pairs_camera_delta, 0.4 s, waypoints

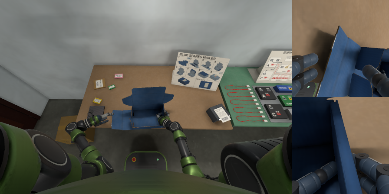R 142 137 989, 7 -32 94, 100 -1 -8, 3, tips 0 -10 142, 12 10 146, -12 10 146. L -279 152 894, 54 -5 84, 67 -57 -47, 62, tips 0 40 145, 12 -39 146, -12 -39 146. Base. Head 0 60. Camera 1771, 0 -50 -87

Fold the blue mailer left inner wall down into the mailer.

R: position x=-2 y=+5 z=+5 rotation rx=+1.3 ry=-0.7 rz=-0.1 grip=-3 thumb thumb_x=+0 thumb_y=+13 thumb_z=-6 index index_x=+0 index_y=-17 index_z=-7 middle middle_x=+0 middle_y=-16 middle_z=-7 | L: position x=+10 y=+4 z=-5 rotation rx=+0.5 ry=-0.9 rz=+4.1 grip=+22 thumb thumb_x=+0 thumb_y=+14 thumb_z=+0 index index_x=+0 index_y=-14 index_z=+0 middle middle_x=+0 middle_y=-13 middle_z=+0 | base forward=+0 left=+0 turn_left=+0.0
